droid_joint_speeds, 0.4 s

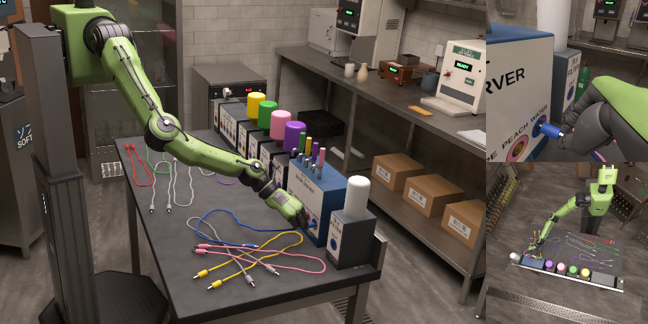R joints 1 51 53 -33 109, 414 -714 77, 48 -16 -86, -3 -98 17, 0, tips 12 37 125, 16 55 126, 7 45 63, -10 43 56. Torso joints 859. Base. Camera -436 -1597 845, 52 74 -42, 83 -56 4

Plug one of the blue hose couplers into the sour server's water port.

[-0.03, 0.00, 0.05, -0.03, 0.02, 1.00, 0.000, 0.000, 0.000, 0.000, 0.000, 0.000, 0.000, 0.000, 0.000, 0.000, 0.000, 0.000, 0.000, 0.000, 0.000, 0.003]
